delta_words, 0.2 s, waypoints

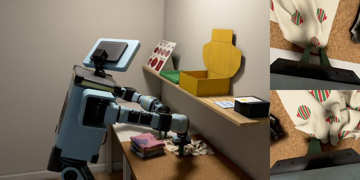R 308 823 1521, 0 100 -1, 97 1 25, 0. L 216 823 1759, 0 100 0, -97 0 -24, 29. Base. Camera 1636, 0 25 97, 100 -1 0

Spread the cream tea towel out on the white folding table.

R down 3 away 1 tipaway 0 L down 2 away 1 close 3
